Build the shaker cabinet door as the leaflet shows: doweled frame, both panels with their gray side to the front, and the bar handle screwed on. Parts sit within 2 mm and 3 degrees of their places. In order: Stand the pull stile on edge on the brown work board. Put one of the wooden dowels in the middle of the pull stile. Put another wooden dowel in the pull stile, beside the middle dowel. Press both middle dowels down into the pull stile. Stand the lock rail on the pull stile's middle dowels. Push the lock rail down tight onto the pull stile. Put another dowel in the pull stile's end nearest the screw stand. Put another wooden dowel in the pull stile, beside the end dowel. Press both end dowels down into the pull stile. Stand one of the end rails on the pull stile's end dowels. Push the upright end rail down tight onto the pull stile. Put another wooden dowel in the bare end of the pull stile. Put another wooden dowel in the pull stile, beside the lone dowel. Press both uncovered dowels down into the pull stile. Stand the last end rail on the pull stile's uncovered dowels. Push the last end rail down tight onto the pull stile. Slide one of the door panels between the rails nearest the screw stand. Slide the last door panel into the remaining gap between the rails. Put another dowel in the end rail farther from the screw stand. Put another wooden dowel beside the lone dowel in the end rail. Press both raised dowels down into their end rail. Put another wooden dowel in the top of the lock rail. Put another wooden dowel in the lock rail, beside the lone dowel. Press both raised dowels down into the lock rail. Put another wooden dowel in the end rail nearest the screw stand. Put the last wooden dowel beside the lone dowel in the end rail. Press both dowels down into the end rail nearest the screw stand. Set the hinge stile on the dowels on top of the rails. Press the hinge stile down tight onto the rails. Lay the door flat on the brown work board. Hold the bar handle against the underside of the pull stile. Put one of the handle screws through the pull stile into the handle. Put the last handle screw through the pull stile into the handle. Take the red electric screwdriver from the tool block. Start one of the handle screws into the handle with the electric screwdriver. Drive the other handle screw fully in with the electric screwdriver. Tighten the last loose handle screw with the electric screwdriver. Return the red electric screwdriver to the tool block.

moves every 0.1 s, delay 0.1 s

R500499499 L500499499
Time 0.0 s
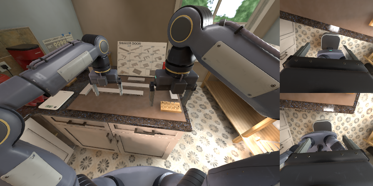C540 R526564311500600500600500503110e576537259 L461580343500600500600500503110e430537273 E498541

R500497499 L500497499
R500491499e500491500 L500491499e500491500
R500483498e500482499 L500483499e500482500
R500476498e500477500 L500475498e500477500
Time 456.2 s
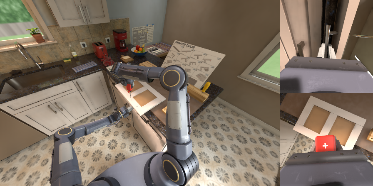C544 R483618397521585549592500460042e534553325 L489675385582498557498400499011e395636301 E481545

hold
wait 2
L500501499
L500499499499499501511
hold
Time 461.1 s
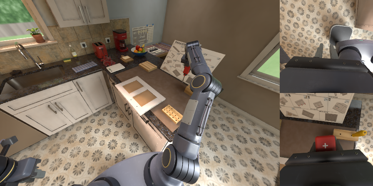C544 R604601428535585539575499434042e572566329 L402620260500600500594500533022e447539200 E481545

hold
B503500495
B513502481
R500498499500500501500 B526504463
B537505449
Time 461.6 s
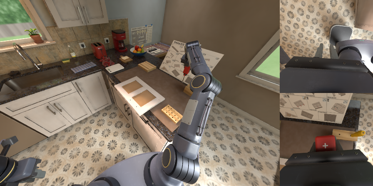C544 R603601429535585539575499434042e571566330 L402620260500600500594500533022e447539201 E481545

B541505444
B538504447
R500498498 B529503458
B516502476
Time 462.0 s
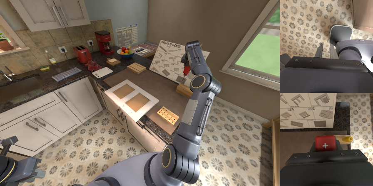C544 R604602428534586538575499434042e572566329 L402620260500600500594500533022e448539199 E481545

hold
hold
hold
hold
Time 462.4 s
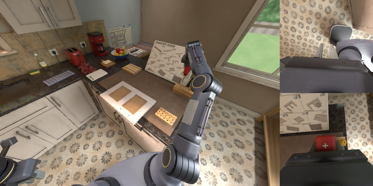C544 R604601428534585539575500434042e572565329 L402620260500600500594500533022e448540200 E481545

hold
hold
hold
hold
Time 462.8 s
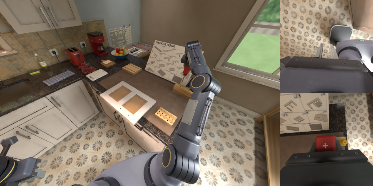C544 R604602428534586539575499434042e572566329 L402620260500600500594500533022e447539200 E481545

hold
R500504498
R500511497500500499500
R500515497
